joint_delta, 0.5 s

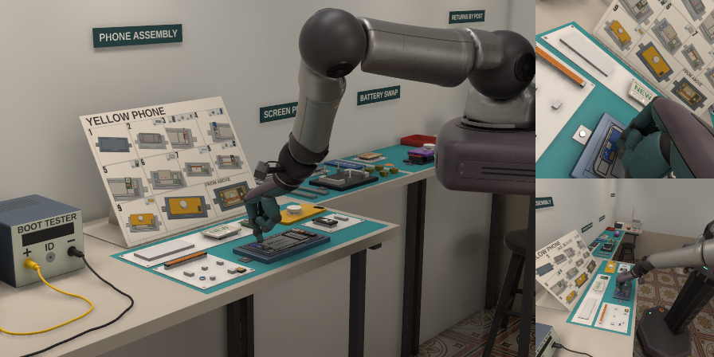R joints -46 82 -54 116 146 34 -78, 507 -50 33, 0 -1 -100, 89 -45 0, 0, tips 22 45 81, 17 49 125, 6 43 75, -10 40 67, -22 38 62. Torso joints 826. Camera 58 1382 525, 28 -93 -24, -96 -29 0

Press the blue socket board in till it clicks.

R502531509483525504500500t499500499i500499500m500500500r500500500l500500498
